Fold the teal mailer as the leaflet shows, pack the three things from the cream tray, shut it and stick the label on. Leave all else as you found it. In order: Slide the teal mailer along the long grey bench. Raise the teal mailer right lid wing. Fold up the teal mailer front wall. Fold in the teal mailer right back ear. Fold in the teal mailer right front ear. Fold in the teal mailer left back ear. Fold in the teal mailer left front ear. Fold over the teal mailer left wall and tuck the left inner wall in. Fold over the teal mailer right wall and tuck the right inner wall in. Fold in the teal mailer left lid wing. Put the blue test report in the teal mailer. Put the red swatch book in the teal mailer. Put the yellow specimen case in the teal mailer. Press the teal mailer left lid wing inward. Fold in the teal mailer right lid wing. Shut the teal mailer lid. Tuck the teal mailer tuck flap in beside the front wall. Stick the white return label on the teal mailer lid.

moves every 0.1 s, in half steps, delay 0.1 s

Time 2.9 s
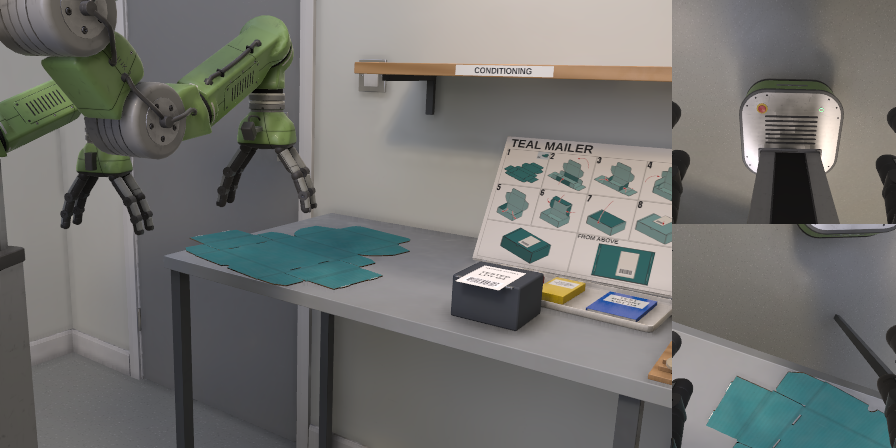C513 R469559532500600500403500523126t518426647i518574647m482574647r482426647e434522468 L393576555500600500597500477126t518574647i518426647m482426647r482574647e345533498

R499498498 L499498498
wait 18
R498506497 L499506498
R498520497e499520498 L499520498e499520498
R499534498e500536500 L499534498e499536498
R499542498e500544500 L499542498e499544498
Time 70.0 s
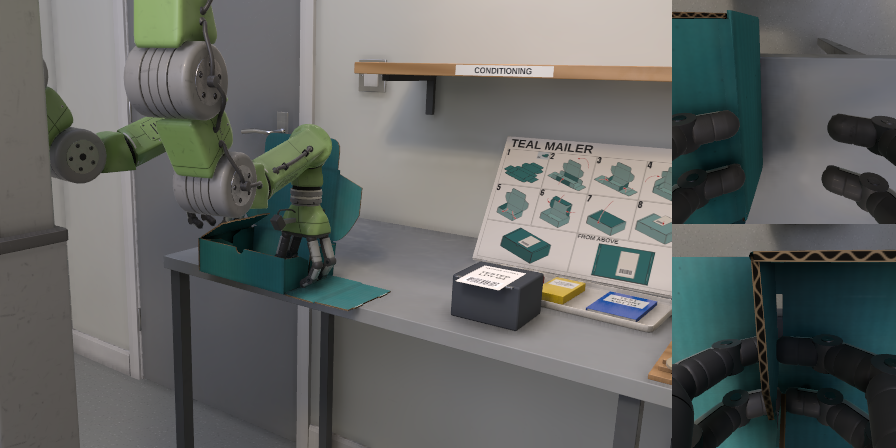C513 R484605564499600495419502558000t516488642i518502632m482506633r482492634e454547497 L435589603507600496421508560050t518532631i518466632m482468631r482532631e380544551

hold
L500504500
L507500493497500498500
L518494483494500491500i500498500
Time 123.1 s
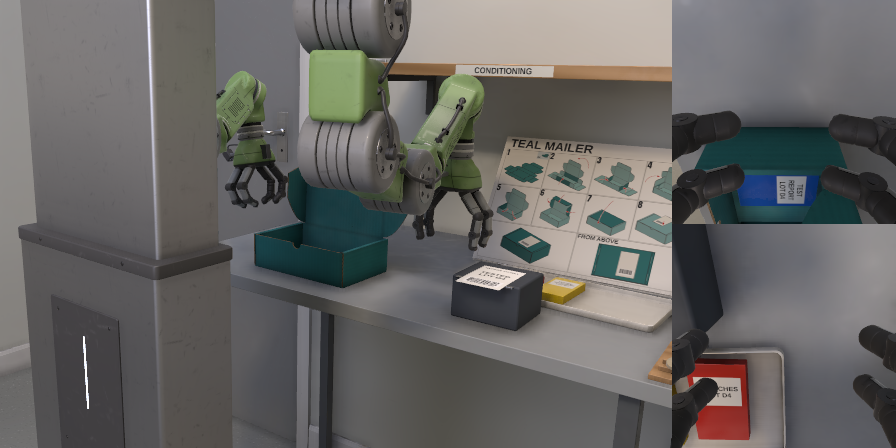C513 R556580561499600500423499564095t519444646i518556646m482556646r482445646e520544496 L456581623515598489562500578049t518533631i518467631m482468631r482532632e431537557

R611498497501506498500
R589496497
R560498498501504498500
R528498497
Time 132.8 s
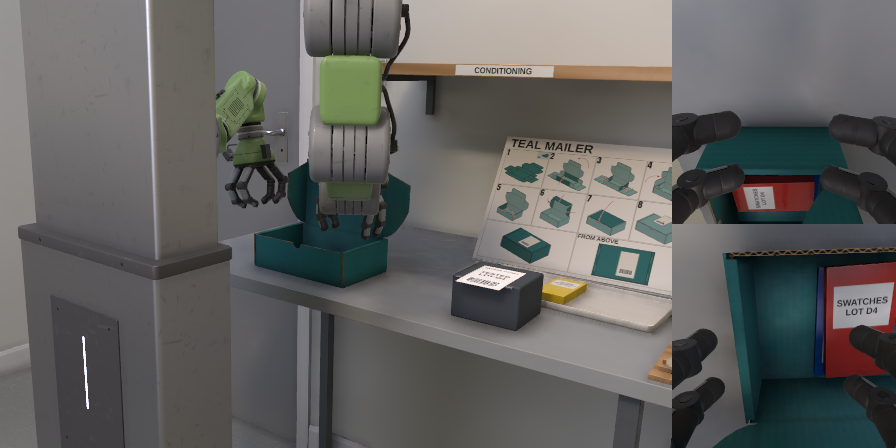C513 R508581578500600501421499561084t519450646i518550647m482550647r482449647e503548507 L456581623515598488562500578049t518533631i518467631m482468631r482532632e431537557

R594494427
R596496430
R602498446
R612500462
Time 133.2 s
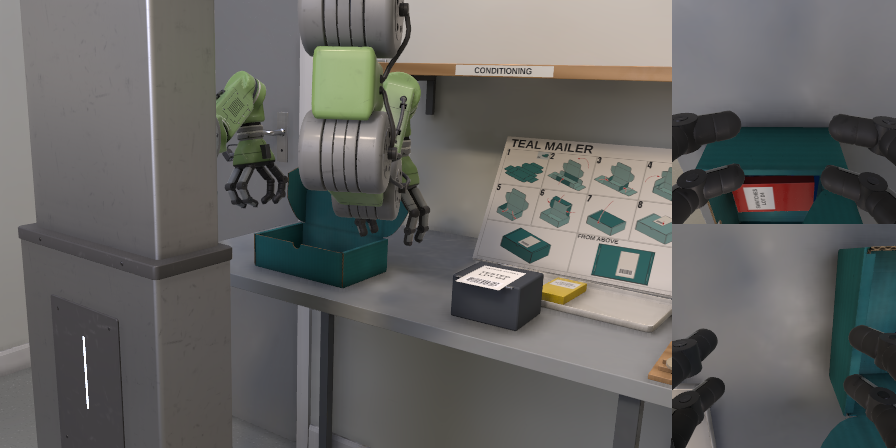C513 R527580564499600501421499561084t519450646i518550647m482550647r482449647e510546495 L456581623515598488562500578049t518533631i518467631m482468631r482532632e431537557

R615500471
R616498474498502499500
R615498476
R613498474
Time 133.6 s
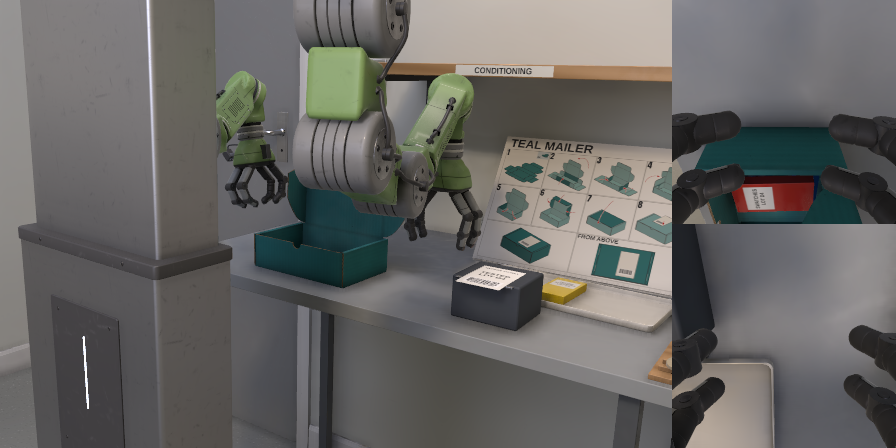C513 R551580559499600500421499561084t519450646i518550647m482550647r482449647e518545493 L456581623515598489562500578049t518533631i518467631m482468631r482532632e431537557

R612500472
R612498472501502498500
R614498473
R613498474499502497500
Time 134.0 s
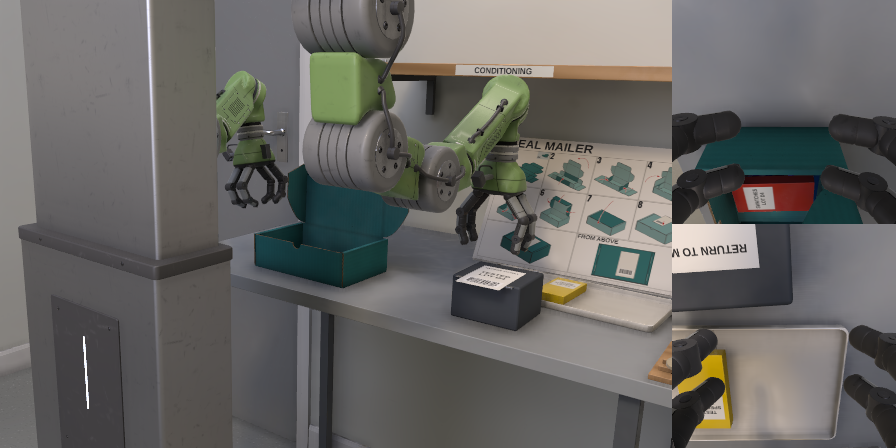C513 R574580554499600500422499562084t519450646i518550647m482550647r482450647e528543495 L456581623515598489562500578049t518533631i518467631m482468631r482532632e431537557

R613498474
R605498476501502498500
R570498483
R531498491
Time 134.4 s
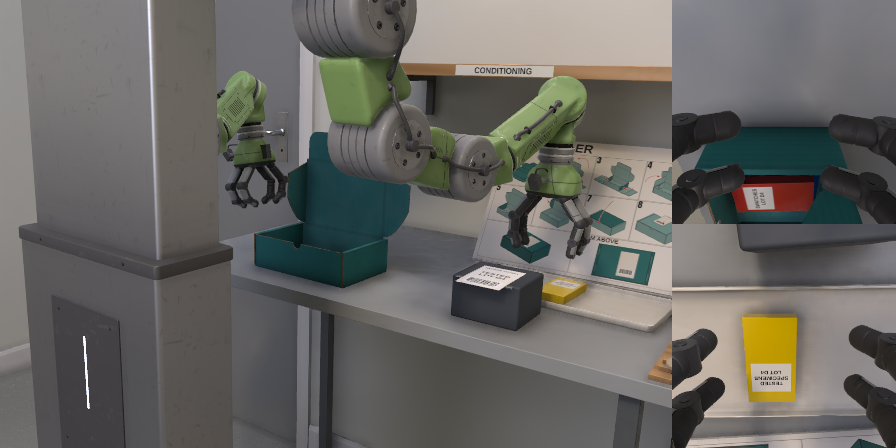C513 R597580549499600500422499563084t519450646i518550647m482550647r482449647e541539498 L456581623515598489562500578049t518533631i518467631m482468631r482532632e431537557

hold
hold
hold
hold
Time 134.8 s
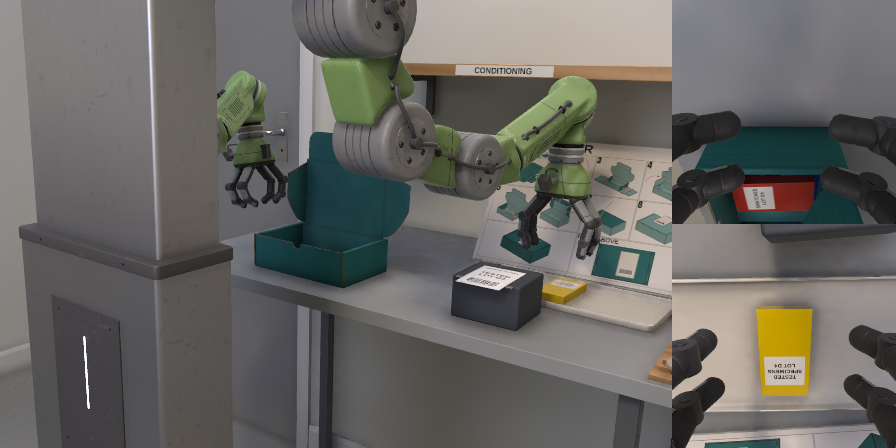C513 R599580548500600500422500563084t519450646i518550647m482550647r482450647e544538498 L456581623515598489562500578049t518533631i518467631m482468631r482532632e431537557

R515538517t500503500i500497500m500497500r500502500
R531576536500502500500t500505500i500496500m500496500r500505500
R534592540i500496500m500496500
R528582534t500501500i500497500m500497500r500503500
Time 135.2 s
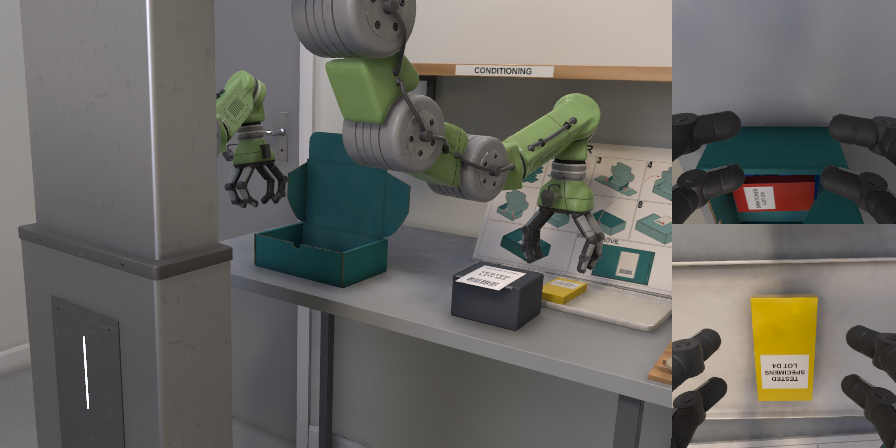C513 R603590553499600499423500564078t519453646i518547646m482547647r482452647e546539501 L456580623515598489562500578049t518533631i518467631m482468631r482532632e431537557

R514566519t500504500i500491500m500491500r500508500
R503548507t500497500i500499500m500499500r500501500
R498526499t500504500i500493500m500493500r500508500
Rt500499500i500504500m500504500r500497500
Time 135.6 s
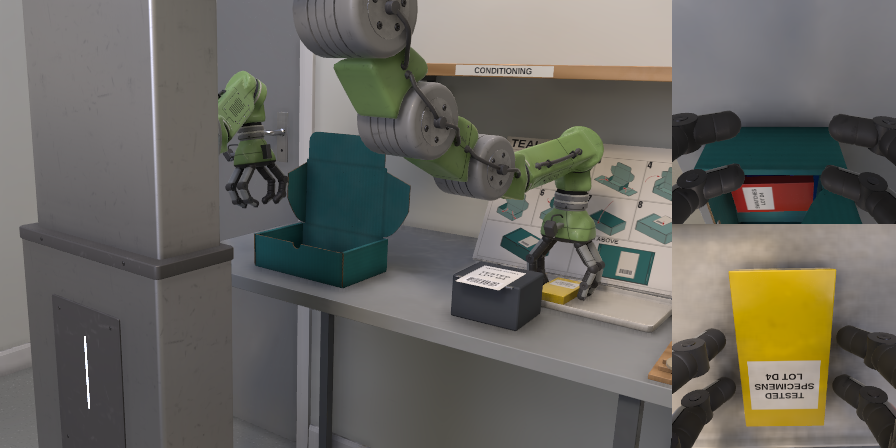C513 R606603557500600500423500564072t519454646i518542647m482542647r482457647e549539504 L456581623515598489562500578049t518533631i518467631m482468631r482532632e431537556

R498506496i500503500
Rt500499500i500505500m500505500r500496500
Rt500504496i500499496m500499496r500501496
R498508496t500505494i500496493m500495493r500504493
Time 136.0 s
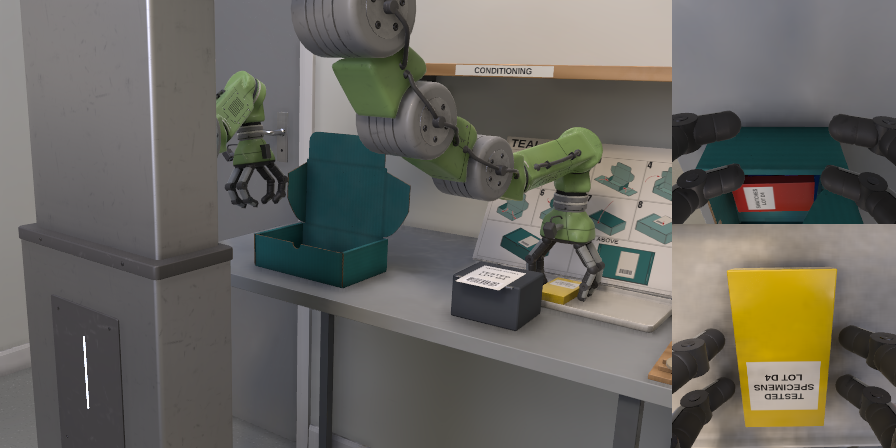C513 R606603557500600500423500564072t519455646i518543646m482544646r482457646e549539504 L456581623515598489562500578049t518533631i518467631m482468631r482532632e431537557

R498508496t500506493i500495493r500505493
R498506496t500505493i500495493m500495493r500505493
R499502497i500495493m500495493r500505493
R498502499t500503496i500495493m500495493r500505493
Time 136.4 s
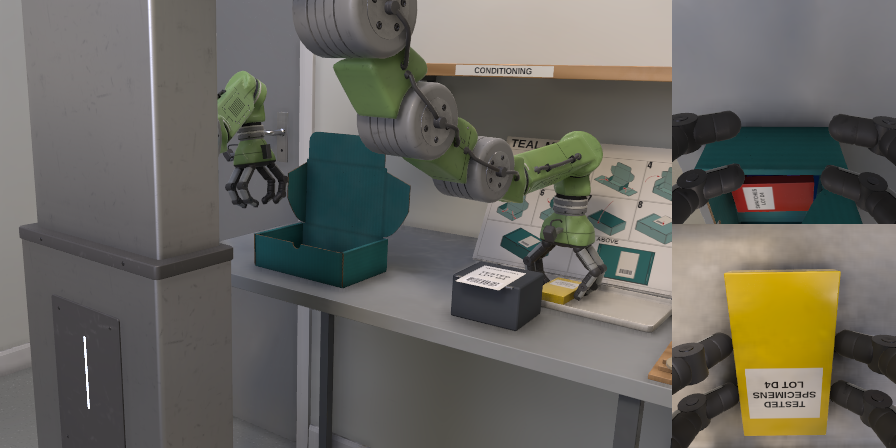C513 R606604557500600500423500564058t519463638i518537638m482537638r482463638e549540504 L456581623515598489562500578049t518533631i518467631m482468631r482532632e431537557

R498502499i500497496m500495494r500501498
R498502499t500501503i500497501m500497501r500503501
R499502497t500503504i500493501m500493501r500509500
R499502497t500508503i500488500m500489501r500515498
